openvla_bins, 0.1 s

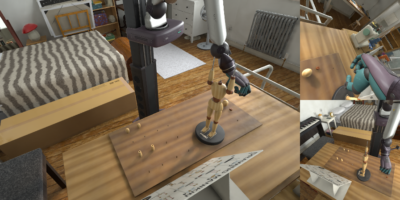R 407 -20 826, -1 85 53, 87 27 -41, 12, tips 17 27 106, 18 66 108, 6 43 74, -10 40 66, -21 40 59. Base. Camera 721, -8 -76 -64

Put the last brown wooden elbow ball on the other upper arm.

133 135 139 138 123 119 33 128 128 128 128 128 128 128 128 128 128 128 128 128 128 128 128 128 128
